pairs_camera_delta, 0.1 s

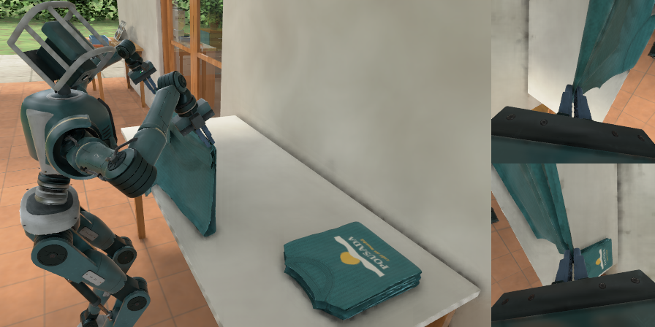R -112 -67 1029, 41 69 60, 79 -59 15, 5. L -407 -328 1516, 40 68 62, -79 60 -15, 6. Base. Camera 757, 6 -89 -45

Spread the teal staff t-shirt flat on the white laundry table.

R: position x=+15 y=+10 z=+14 rotation rx=-0.8 ry=-0.9 rz=+1.6 grip=+2 | L: position x=+15 y=+10 z=+14 rotation rx=-0.8 ry=-0.9 rz=+1.6 grip=+2 | base forward=+0 left=+0 turn_left=+0.0
